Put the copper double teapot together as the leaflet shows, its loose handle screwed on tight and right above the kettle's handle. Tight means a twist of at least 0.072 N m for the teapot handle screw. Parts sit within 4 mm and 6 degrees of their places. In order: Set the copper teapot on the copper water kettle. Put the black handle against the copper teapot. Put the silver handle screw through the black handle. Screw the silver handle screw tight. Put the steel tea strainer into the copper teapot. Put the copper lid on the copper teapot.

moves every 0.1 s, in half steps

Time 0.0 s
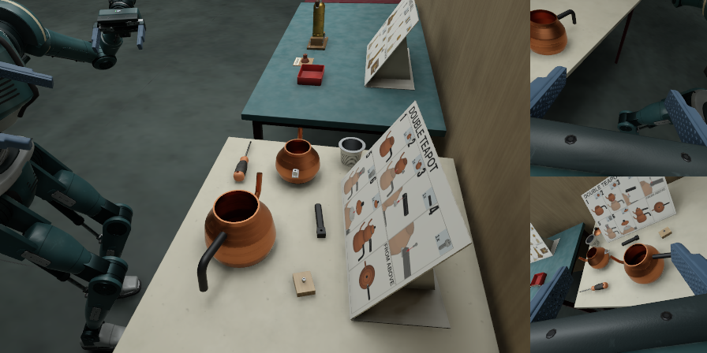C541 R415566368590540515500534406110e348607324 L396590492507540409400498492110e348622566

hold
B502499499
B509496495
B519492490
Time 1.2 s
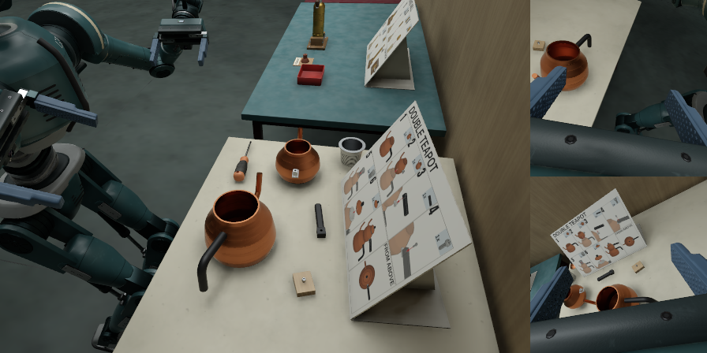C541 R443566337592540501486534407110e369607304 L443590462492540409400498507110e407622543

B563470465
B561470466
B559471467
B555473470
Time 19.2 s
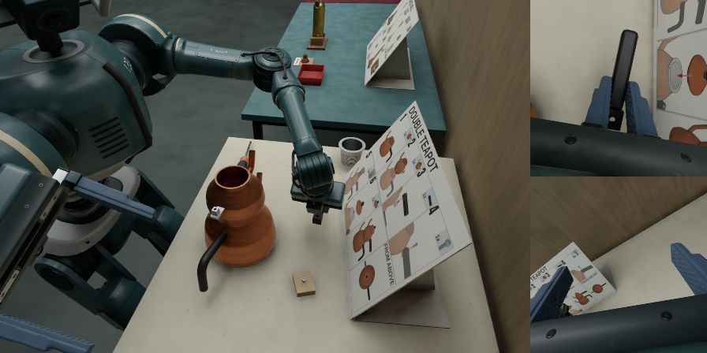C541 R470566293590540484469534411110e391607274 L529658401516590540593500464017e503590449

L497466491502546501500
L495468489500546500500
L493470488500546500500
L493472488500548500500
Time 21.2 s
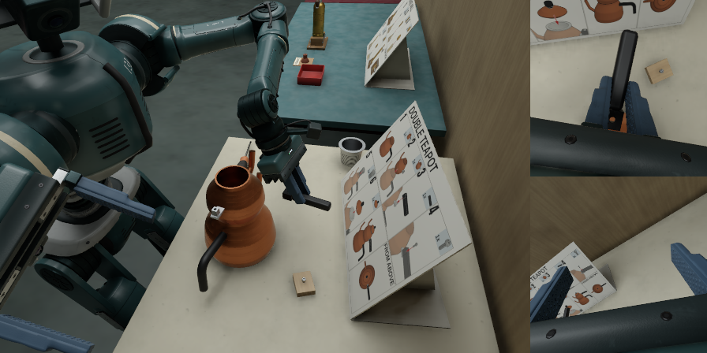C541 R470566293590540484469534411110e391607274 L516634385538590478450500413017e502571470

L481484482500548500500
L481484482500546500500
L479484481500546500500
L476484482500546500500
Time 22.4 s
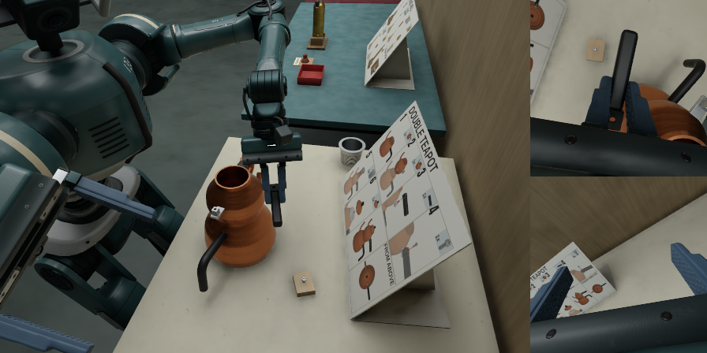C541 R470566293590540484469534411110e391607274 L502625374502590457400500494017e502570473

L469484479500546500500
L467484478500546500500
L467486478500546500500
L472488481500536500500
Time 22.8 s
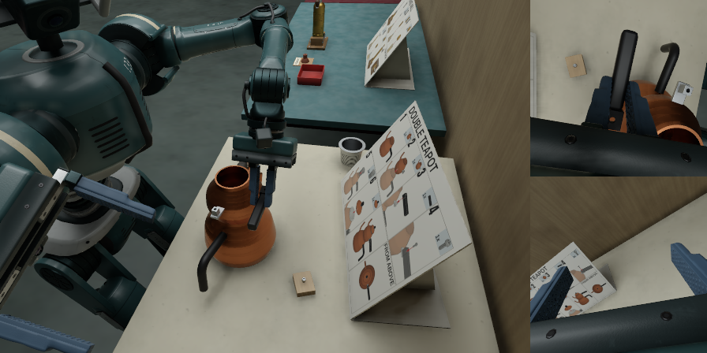C541 R470566293590540484469534411110e391607274 L494621369486590459405499531017e503572468

L478492485500526500500
L487494494498514499500
L497498498
L500500500500500500500
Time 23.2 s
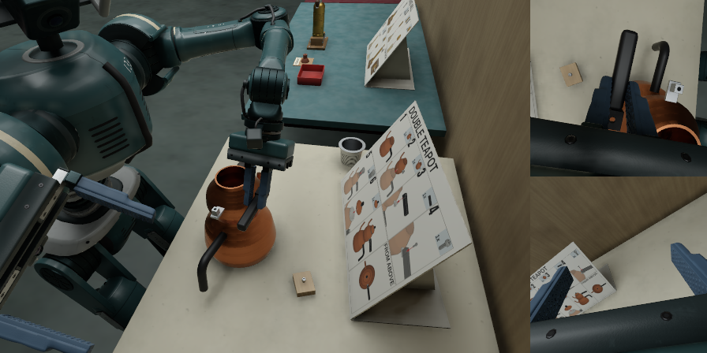C541 R470566293590540484469534411110e391607274 L492620368483590460408500539017e503572465

hold
L497500501
L479502498
L460502495
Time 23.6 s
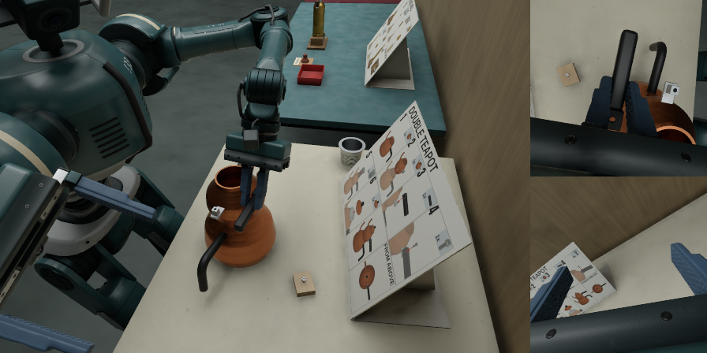C541 R470566293590540484469534411110e391607274 L489621368483590460408500539017e503572465

L438504492
L426504491
L422504491e500484476
L428504492500502500500e497480472
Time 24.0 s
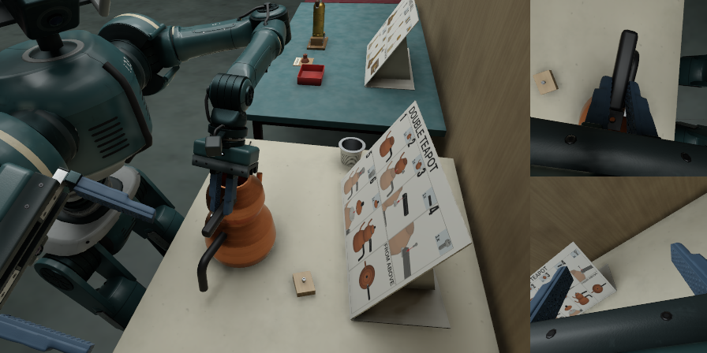C541 R470566293590540484469534411110e391607274 L474622366483590460408500539017e503570461

L446508495e498490477
L468512498
L487508498
L496504499
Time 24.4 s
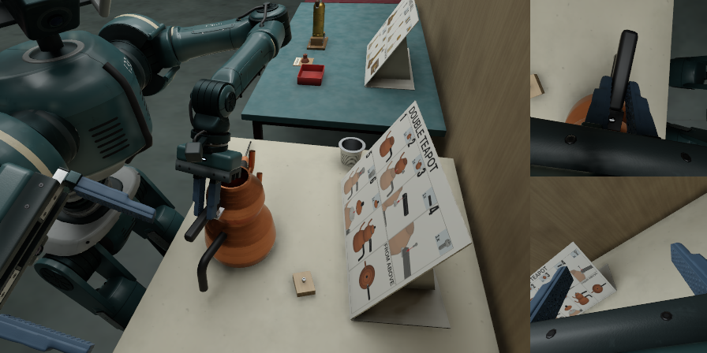C541 R470566293590540484469534411110e391607274 L468623365483590460408500539017e503569457

hold
hold
L501506498
L501510498
L501512498
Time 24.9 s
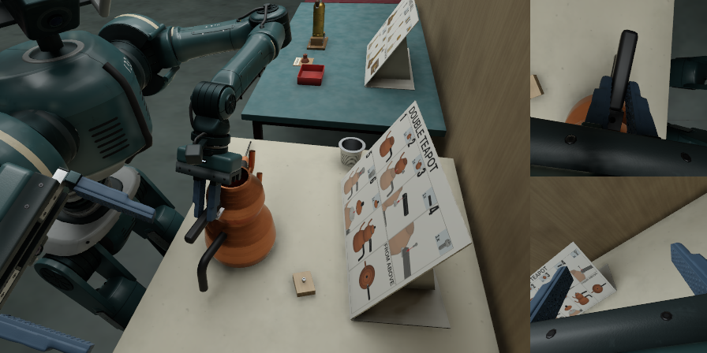C541 R470566293590540484469534411110e391607274 L468625365483590460408500539017e503569457

L500510500
L500508500
hold
hold
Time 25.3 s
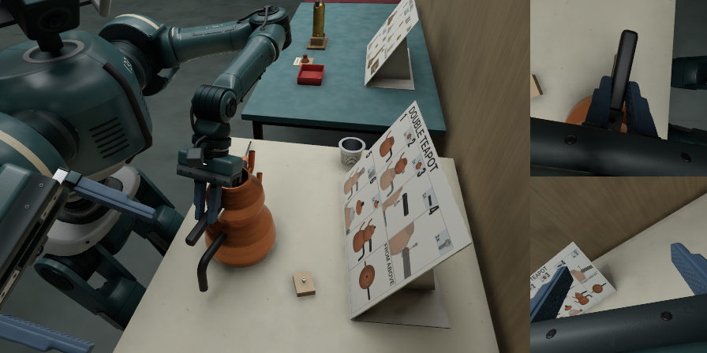C541 R470566293590540484469534411110e391607274 L468626365483590460408500539017e503570457

hold
L500506500
L500510500
L500510500
L500508500
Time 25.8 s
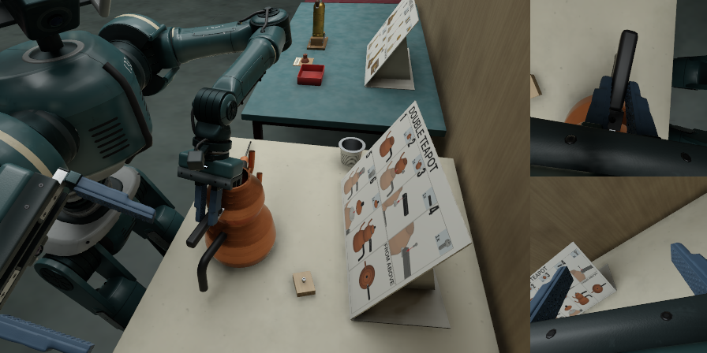C541 R470566293590540484469534411110e391607274 L468628365483590460408500539017e503571457

hold
hold
hold
L500502500500500500518
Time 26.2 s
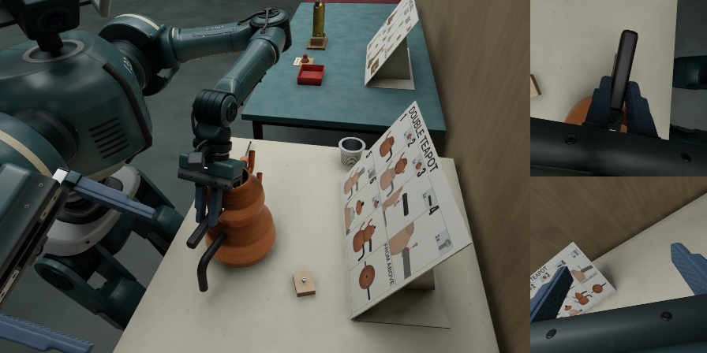C541 R470566293590540484469534411110e391607274 L468628365483590460408500539017e503571457

hold
hold
hold
hold
hold
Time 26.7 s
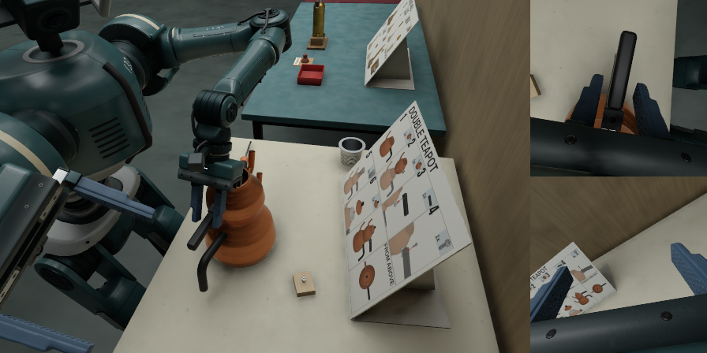C541 R470566293590540484469534411110e391607274 L468628365483590460408500539035e503572457

R508514513501494503460 L500478500
R516532526500486507460 L500454500500498500500
R524546536501476513460 L508434503500494500500
R529554543502470516460 L518430510499490502500
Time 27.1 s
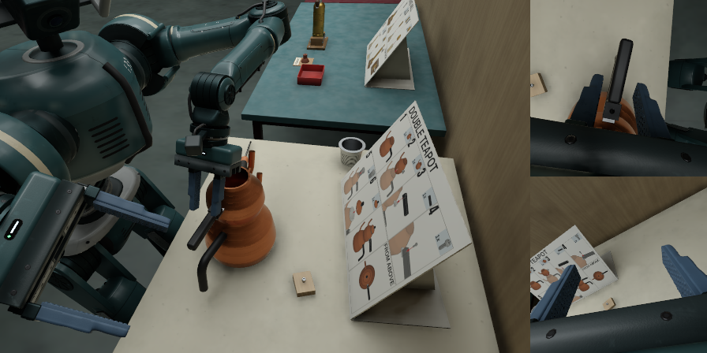C541 R474573299589546495478533408087e391609275 L469618365484590460407500537035e503567458

R530558549500468517460 L544438527496480502500
R528558548500466517460 L572452544496470502500
R526554547498464518460 L585468553496464502500
R524552543498464518462 L585482550494462501500e485492576
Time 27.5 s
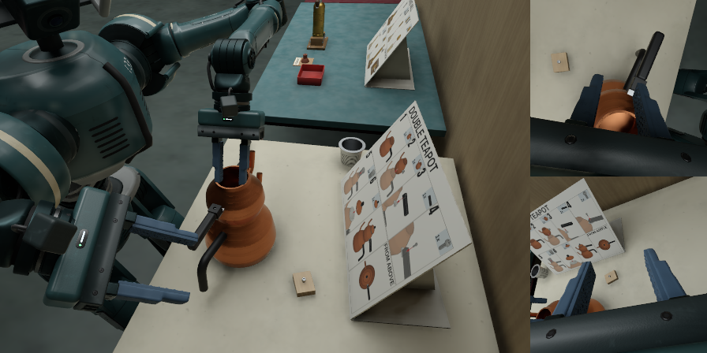C541 R480585309581557515497530405051e391610275 L484609374492589454401499515035e501564471

R524550540496464517500 L580490547496460499500
R522548539496464517500 L575496546496462499500
R519548539493464517500 L575500546496462499500
R519546537493466517500 L574502545496462499500
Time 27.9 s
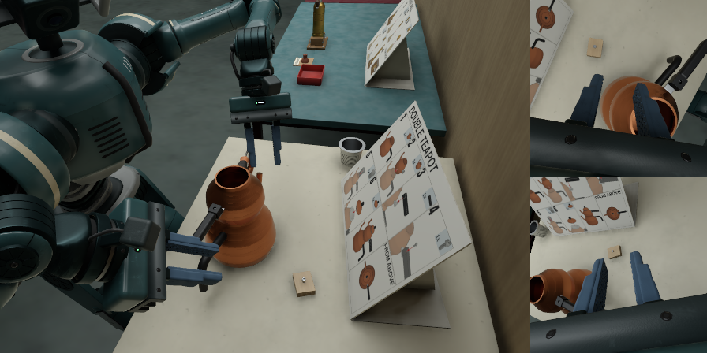C541 R484594316569566530515528405027e392602273 L498608383504587451400500491035e497564485

R516540533493468514500 L565504539496464499500
R514536526492470512500e522460488 L560506536497468498500
R514536526492470512500e552510499 L559510538497468498500
R517538528491468513500 L566512542497464498500
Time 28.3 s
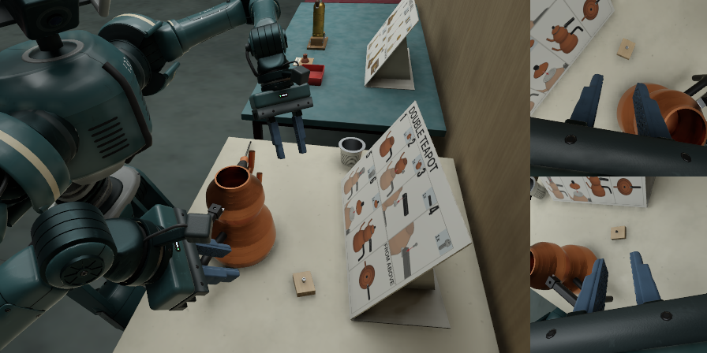C541 R488604323552575541536525410027e397595270 L513610392519585451407500463035e494566492

R518540531487466513500 L571518545496462499500
R518542531485464512500 L572524546497462498500
R519542530485464512500 L574532548497460498500
R518540527485466512500 L574540548495460497500e490512518
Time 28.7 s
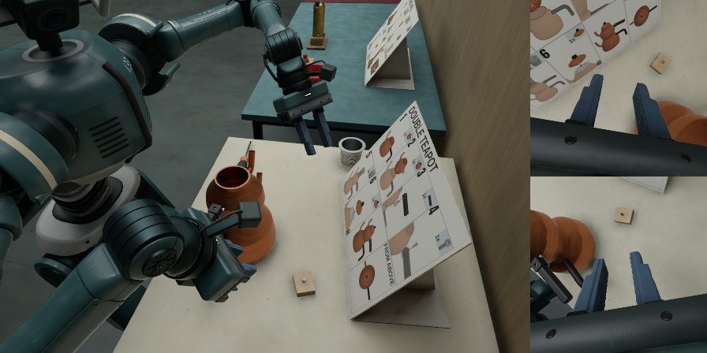C541 R491612328536582544554521418027e414604274 L526615401532584456419500442035e492569498

R517540528486466510500 L569550544495464497500e494518513
R517540528484466509500 L560562540498468496500
R518542527483466508500 L541564528499474497500
R519542525483466508500 L522552515499480497500
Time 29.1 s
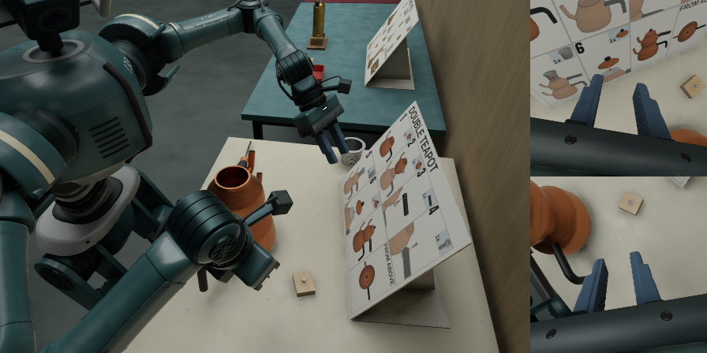C541 R495622335517590541573516434027e428608279 L539628409544582464436500423035e491574500

R519542525484464506500 L507534504
R519540525483466503500e550500526 L502514501498496499500
R521542526482466502500e546488521
R523542527482466502500e544482520
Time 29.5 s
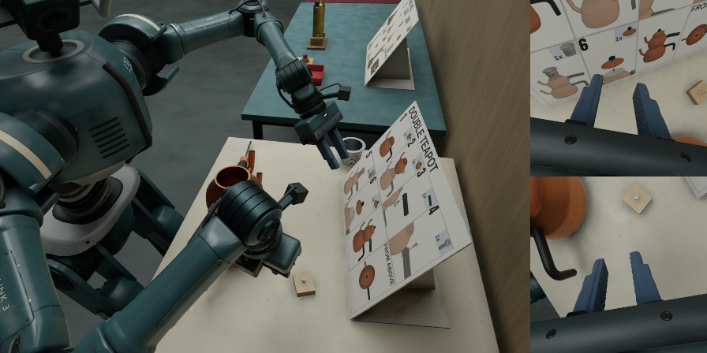C541 R500631341504595532588512453027e439608285 L540631409546582464439500421035e491576500

R523544527482466502500e545490526
R525546527483466500500
R527546528482466498500
R528546531482466498500
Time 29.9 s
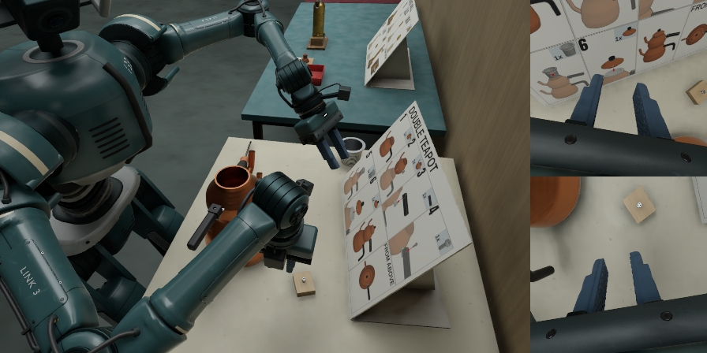C541 R505641347498598519597507475027e448607292 L540631409546582464439500421035e491576500

R529550532483466496500
R531552533482464495500
R533554534483466493500
R533552537486470493500
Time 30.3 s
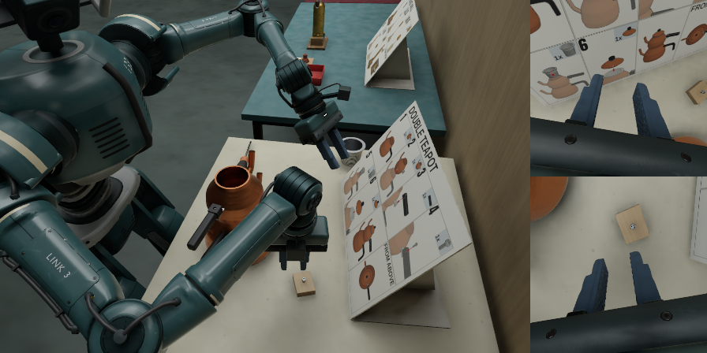C541 R511652354497600506600503500027e456609301 L540631409546582464439500421035e491576500

R529548532489474495500
R524536526492480494500
R514524515495490497500
R507510507
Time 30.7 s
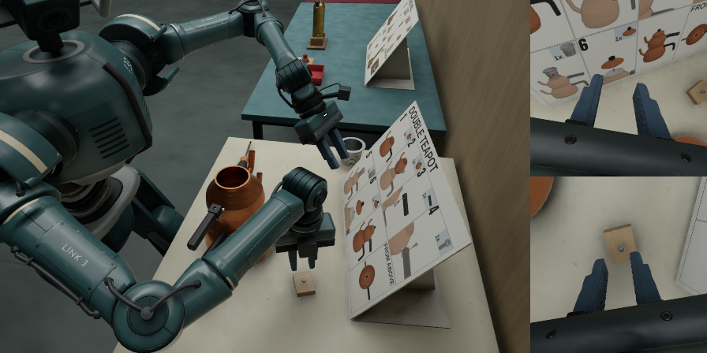C541 R515659358500600500599500511027e461610308 L540631409546582464439500421035e491576500

hold
hold
hold
R499512497
R501526496500498500500
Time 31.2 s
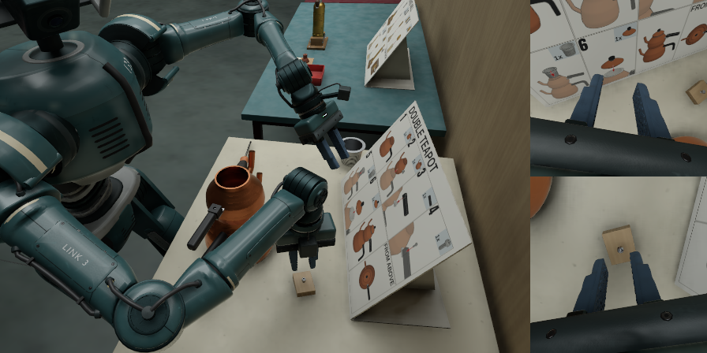C541 R516660358500600500599500511027e461610308 L539631409545582464439500421035e491576500

R502536497
R505536496
R502534497
R499526497
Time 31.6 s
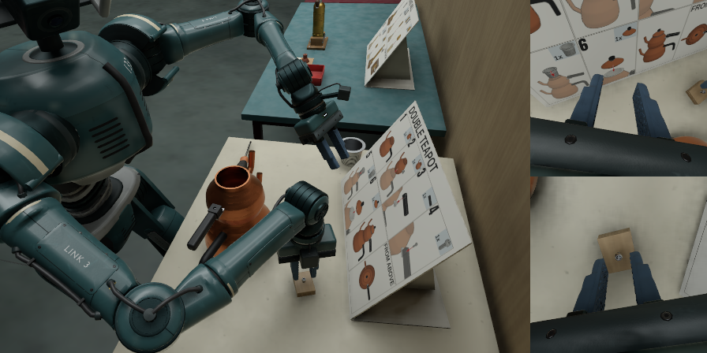C541 R516667357500600500599500512027e460613309 L540631409545582464439500421035e491576500

R499514497
R501504498
hold
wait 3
R499498502
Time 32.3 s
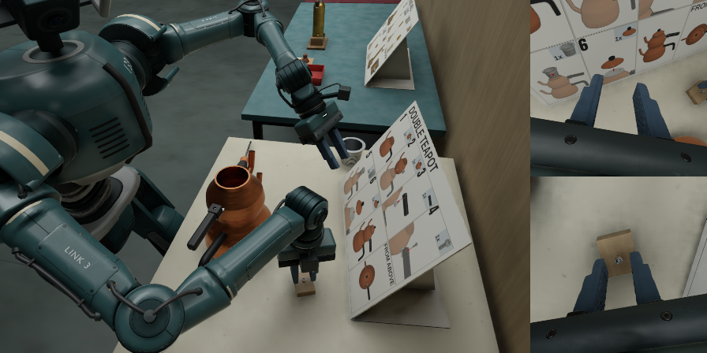C541 R516669357500600500599500512027e459613309 L540631409545582464439500421035e491576500

hold
hold
hold
R503510499
R503516499499502497474
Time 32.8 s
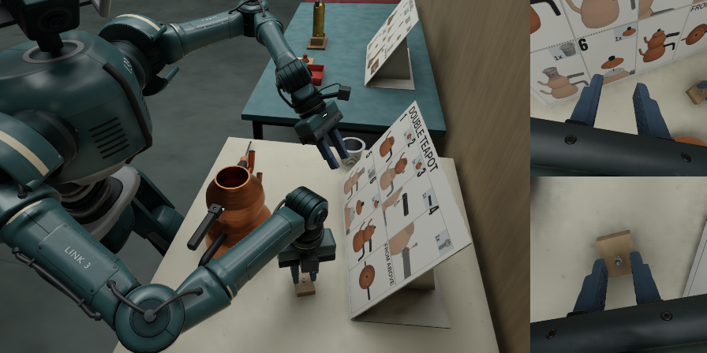C541 R516670357500600500599500512027e459613309 L539631409546582464439500421035e491576500

R502514501
R500506500500500500500
hold
hold
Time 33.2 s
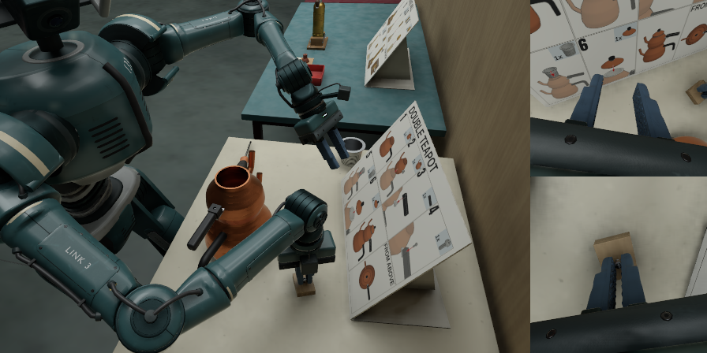C541 R516671357501600500599499512008e459614309 L539631409546582464439500421035e491576500

hold
hold
hold
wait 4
R500488500
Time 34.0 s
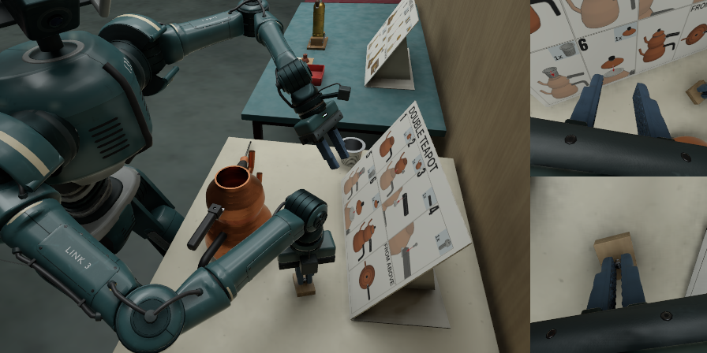C541 R516671357501600500599499512008e459614309 L539631409545582464439500421035e491576500

R498474499
R498466499500494500500
R500466500500486500500
R497460501500476500500
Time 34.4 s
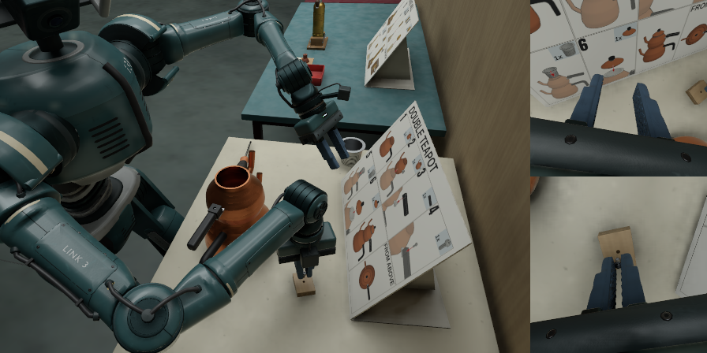C541 R516664357501600500598499518008e460612308 L540631409545582464439500421035e491576500

R493454503500468500500
R491454503500464500500
R489456502499462502500
R486458503499460502500
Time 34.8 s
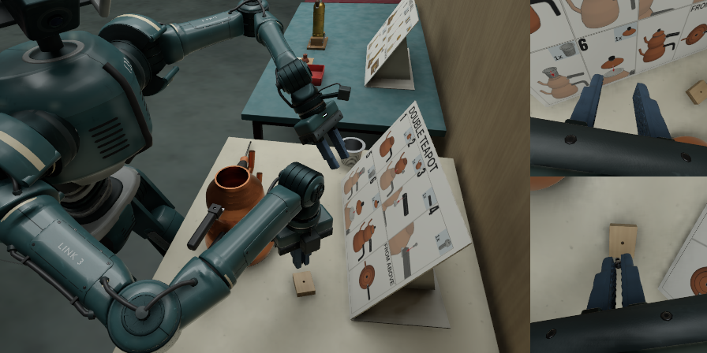C541 R514654358501600500590499544008e461607306 L540631409545582464439500421035e491576500

R482462505499458502500
R482466505500460500500
R482466505500460500500e499490494
R482468505500460500500
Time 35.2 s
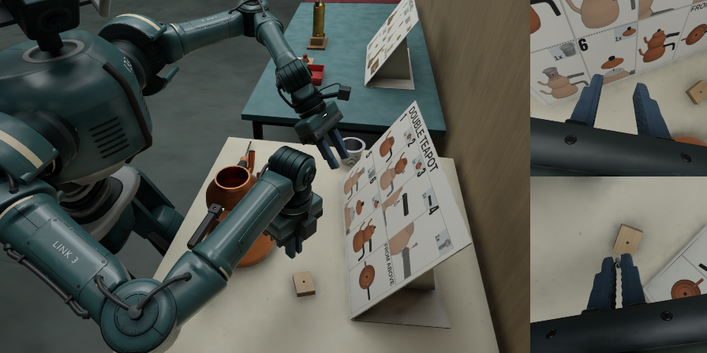C541 R511647359501600500573499568008e461603304 L540631409545582464439500421035e491576500

R479472505499460502500
R479472505499460502500
R478472507499460502500e503464488
R478474507500460500500e503462488
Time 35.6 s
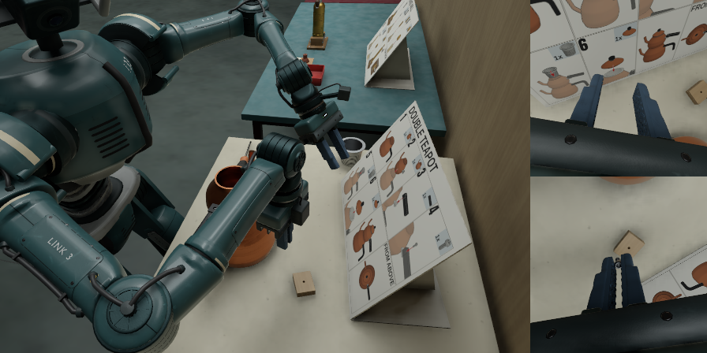C541 R506641360501600500550500587008e461599302 L540631409545582464439500421035e491576500

R478474507500460500500
R477476506502460501500
R476476508501458503500e502472494
R476476508499458502500e501464491
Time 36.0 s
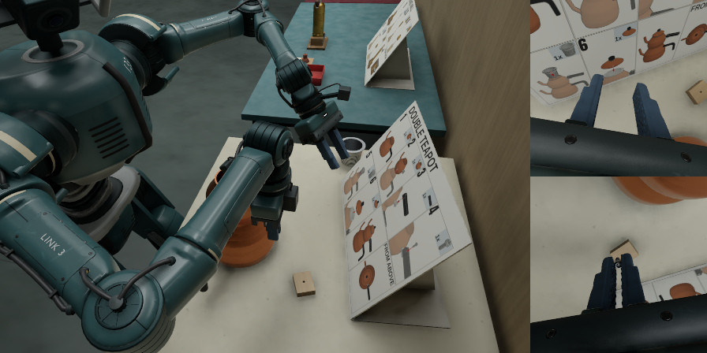C541 R501635362500600501522499598008e461593300 L540631409545582464439500421035e491576500

R476476508500460500500e500470493
R474480507500462500500
R474480507499460502500
R473480508499460502500e501480498
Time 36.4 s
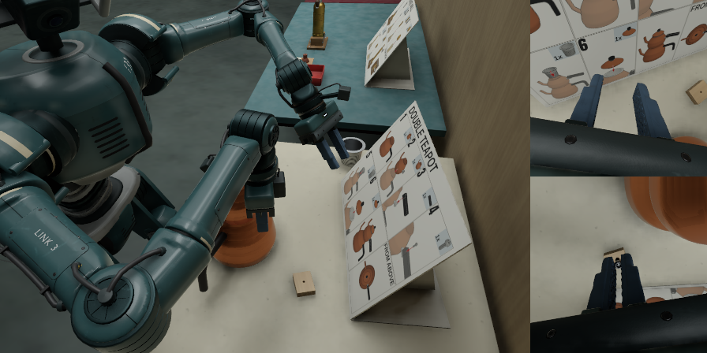C541 R496631364500600500493500600008e461589299 L539631409545582464439500421035e491576500

R473478508500460500500e499466494
R473478508500460500500e497470493
R472480510501460503500e499480497
R469482510501460503500
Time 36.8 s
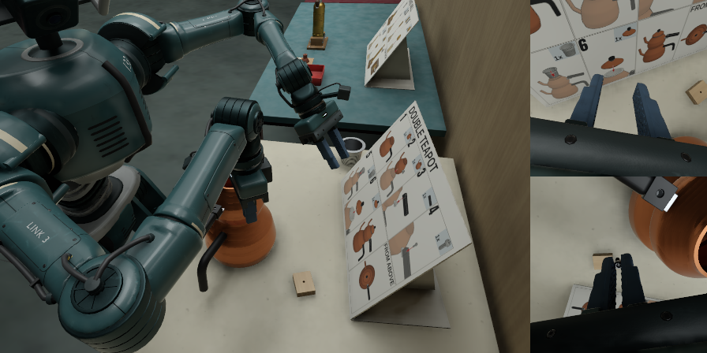C541 R490626366500600501464499593008e461583298 L539631409545582464439500421035e491575500

R469482510500460500500
R469478510500460500500
R467478509499460502500e501478498
R464480510499460502500e498462499
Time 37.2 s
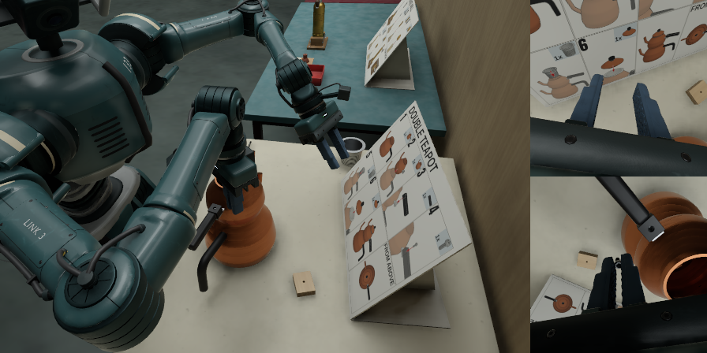C541 R483622368500600500438499579008e461580298 L540631409546582464439500421035e491576500

R462480510499460502500
R459480511500462500500
R461480512500466500500
R469486510500474500500
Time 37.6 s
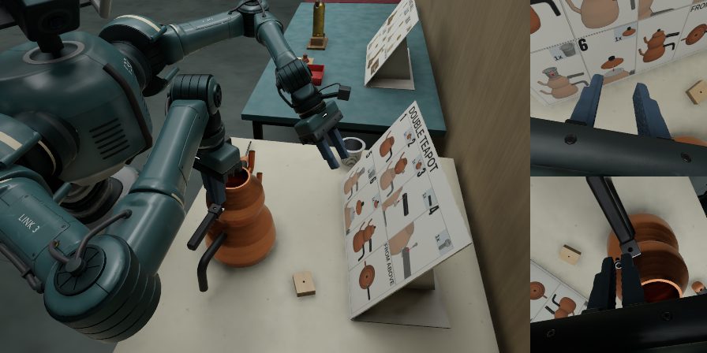C541 R475618371500600500420500560008e461576298 L539631409546582464439500421035e491576500

R477490509499482502500
R488496504499490502500
hold
hold
R500500500
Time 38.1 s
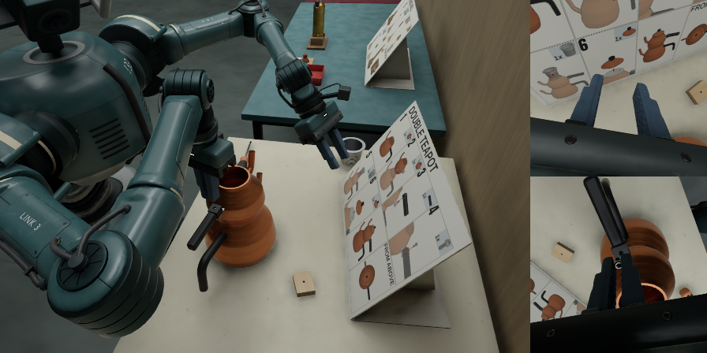C541 R473617371499600500416500555008e461575299 L540631409545582464439500421035e491576500

hold
R498510506
R499522509
R499526509
R499520504
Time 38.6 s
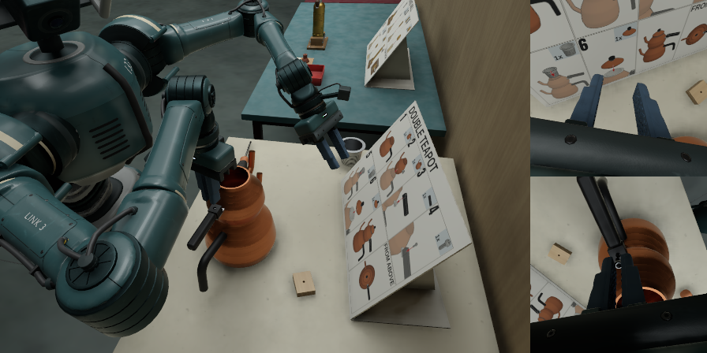C541 R473620373499600500416500555008e462577300 L540631409545582464439500421035e491576500

R499512502503500499500
hold
hold
hold
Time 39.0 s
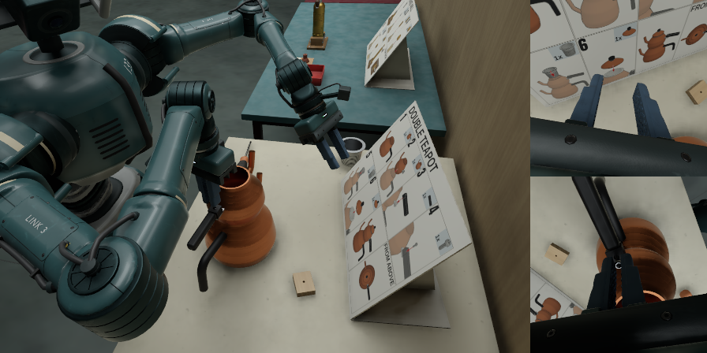C541 R473622373500600501416499555008e462578299 L540631409545582464439500421035e491576500

R501504498
R501508496
R499512497
R498510499
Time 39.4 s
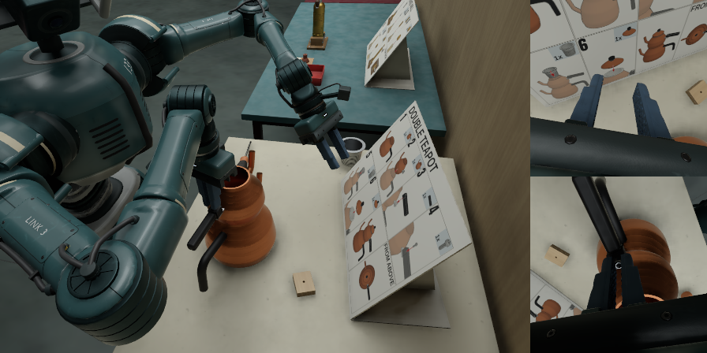C541 R473623372500600501417499555008e462579299 L539631409545582464439500421035e491576500

R500506500
hold
hold
R500502500
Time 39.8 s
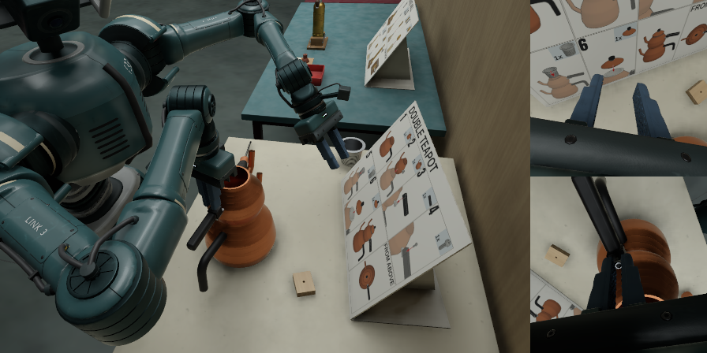C541 R473623372500600501416499555008e462579299 L539631409546582464439500421035e491576500

R500498500
R502496501
hold
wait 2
R501500503
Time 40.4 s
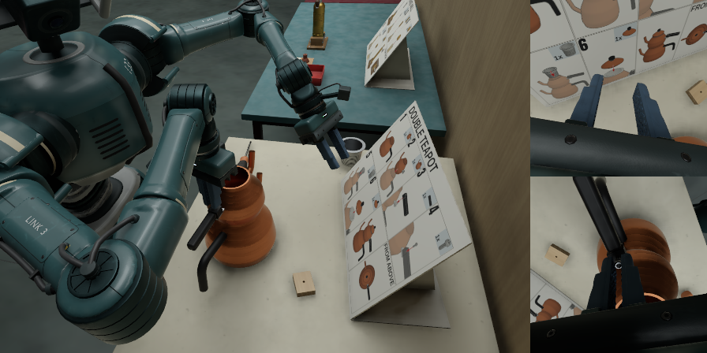C541 R473623372500600501416499555008e462579299 L540631409545582464439500421035e491576500

hold
hold
hold
R500502500
R500504500
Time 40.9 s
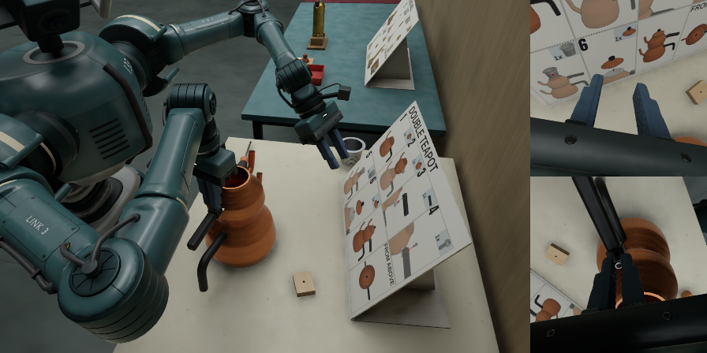C541 R473623373500600501416499555008e462579299 L540631409546582464439500421035e491576500

R500506500
hold
R500502500
hold
hold
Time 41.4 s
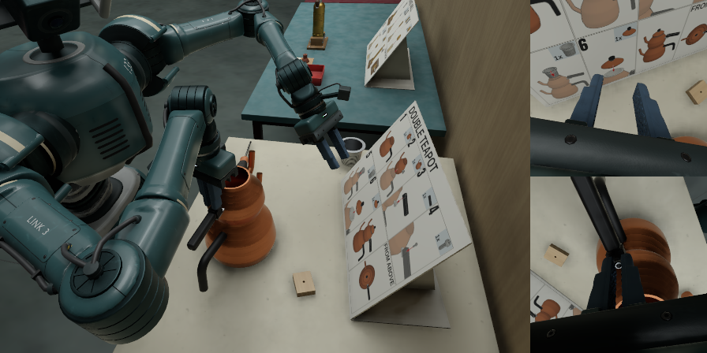C541 R473624373500600501416499555008e462579299 L540631409545582464439500421035e491576500

R500502500
R500506500
R500506500
R500506500
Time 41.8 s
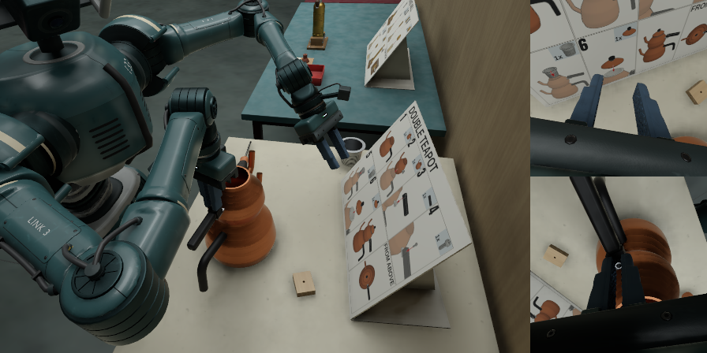C541 R473625373500600501416499555008e462580299 L540631409545582464439500421035e491576500

hold
hold
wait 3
R499498502
hold
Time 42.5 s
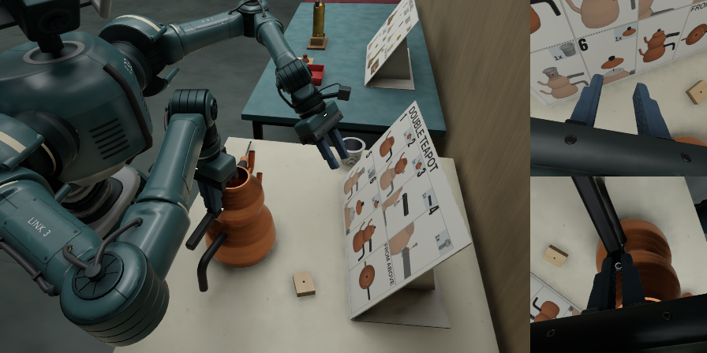C541 R473625373500600501417499555008e462580299 L540631409545582464439500421035e491576500

hold
R500498500
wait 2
R500502500
R500504500500506500500
